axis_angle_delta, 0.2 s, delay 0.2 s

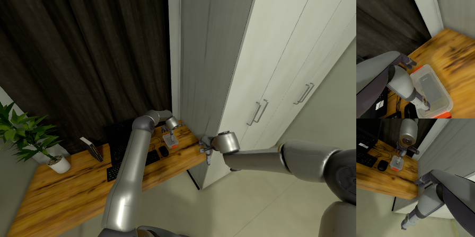R 492 80 240, 0 0 -100, 83 56 0, 106, tips 16 -12 136, 28 115 137, 6 116 138, -18 116 134. L 664 412 79, -1 -1 -100, -58 -81 1, 106, tips 17 12 136, 28 -115 137, 6 -116 138, -18 -116 134. Camera 48 37 803, 72 34 -61, 43 -90 0

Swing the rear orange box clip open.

left position: -0.2 -0.5 -1.8; thumb: 0.0 0.0 0.0; index: 0.0 0.0 0.0; middle: 0.0 0.0 0.0
